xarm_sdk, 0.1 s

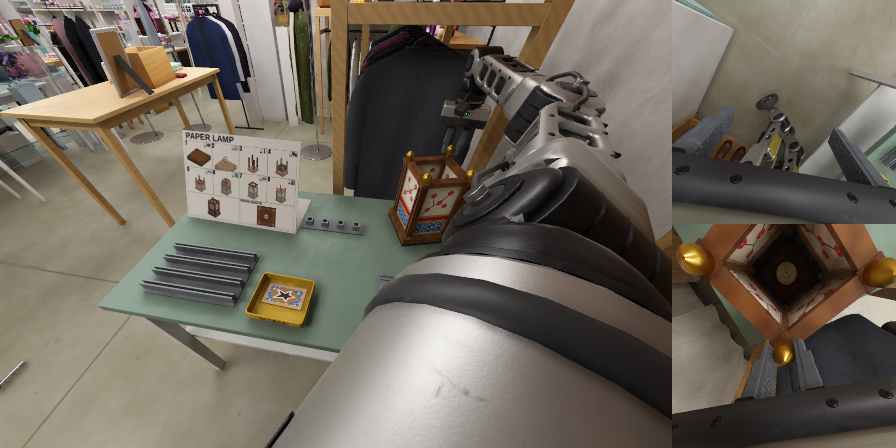R 234 -757 264, 0 0 -100, 95 32 0, 23. L 240 400 331, 0 0 -100, 79 -62 0, 110. Base. Head -50 45. Camera 93 -62 574, 46 -54 -71, -77 -64 0
right.set_servo_cartesian([234.3, -756.6, 264.0, -179.9, -0.1, 108.5])
right.set_gripper_position(179)
left.set_servo_cartesian([239.8, 400.2, 331.2, 180.0, 0.1, 51.8])
left.set_gripper_position(850)
base.move(0.0, 0.0, 0.0)
head.move(-49.9, 44.9)

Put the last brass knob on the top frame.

right.set_servo_cartesian([233.6, -757.2, 257.9, -179.9, 0.0, 108.5])
right.set_gripper_position(8)
left.set_servo_cartesian([239.7, 400.1, 331.3, 180.0, 0.1, 51.8])
head.move(-49.8, 44.9)
